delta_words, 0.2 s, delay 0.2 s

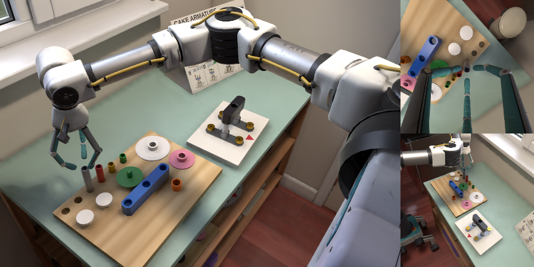R -272 685 592, 0 100 0, -92 0 40, 34, tips 0 -23 200, 20 12 199, -20 11 199. Base. Camera 830, 5 69 73, 100 -7 0

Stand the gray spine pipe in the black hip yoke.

R right 1 down 42 away 1 open 1t500500500i500500500m500500500 B500500500
